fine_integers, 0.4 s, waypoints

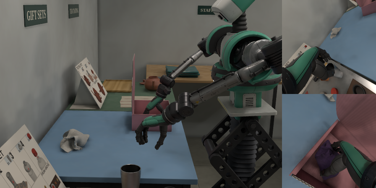R 347 -327 33, -24 -2 -97, 97 9 -24, 89, tips 15 -3 125, 21 99 125, 4 102 125, -13 97 122, -28 98 106. L 384 327 159, 16 -11 -98, -81 55 -20, 37, tips 15 -21 124, 21 -73 125, 4 -73 125, -13 -74 122, -27 -75 109. Base. Camera 408 1597 644, 1 -97 -23, -100 -2 2
34730,-32681,3286,-19974,-21905,2697,8862,1498,-318,12493,2099,9857,12461,413,10231,12452,-1288,9706,12200,-2760,9773,10579,38433,32651,15917,-14156,26891,-2703,3691,1477,-2129,12396,2081,-7312,12513,378,-7328,12507,-1266,-7351,12153,-2745,-7534,10929,0,0,0

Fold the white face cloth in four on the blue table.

35603,-31387,10884,-20195,-22536,1891,8522,1508,-317,12478,2103,9702,12509,415,9728,12506,-1286,9691,12194,-2752,9787,10579,38413,32669,15937,-14157,26891,-2704,3680,1487,-2165,12397,2079,-7316,12511,380,-7332,12503,-1265,-7355,12150,-2767,-7556,10932,-4,1,0
